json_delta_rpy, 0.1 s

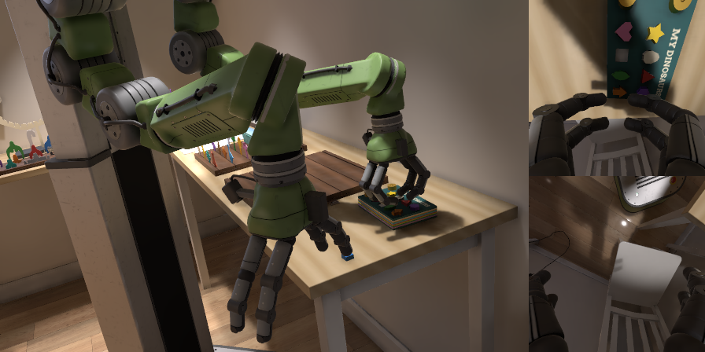R 414 -367 120, 0 0 -100, 29 96 0, 126, tips 19 -94 133, 18 94 134, -18 95 134, -18 -94 134. L 492 68 41, 7 -7 -100, 78 62 1, 25, tips 18 21 131, 18 -21 131, -18 -18 131, -18 18 130. Base. Camera 593 -839 454, -36 87 -34, 93 33 -16

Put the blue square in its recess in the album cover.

{"right": {"position": {"x": 0.1, "y": -0.5, "z": -0.3}}, "left": {"position": {"x": -10.6, "y": -21.4, "z": 0.1}, "rotation": {"roll": -0.1, "pitch": 0.0, "yaw": 0.4}, "grip": 0.17}}
